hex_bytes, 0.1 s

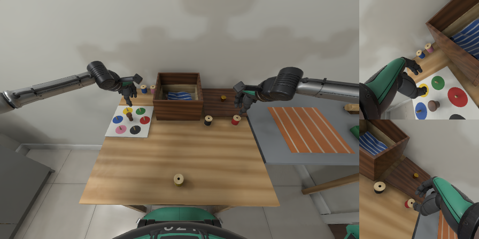R 245 401 377, -1 100 -1, 1 1 100, 22, tips 15 29 124, 23 65 125, 6 66 125, -10 40 66, -22 38 59. L -221 431 462, 0 100 -1, 0 -1 -100, 44, tips 15 -18 125, 24 -76 126, 6 -77 125, -10 -40 66, -21 -39 59. Base. Head 0 45. Camera 502, 0 78 62, 100 0 0

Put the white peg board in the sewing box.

800800800800800800C5B8008008008008008008008008008008008008008008007F78AC7DC8017FC81F8B3800800800800800800800800800800800800800800800800800800800800
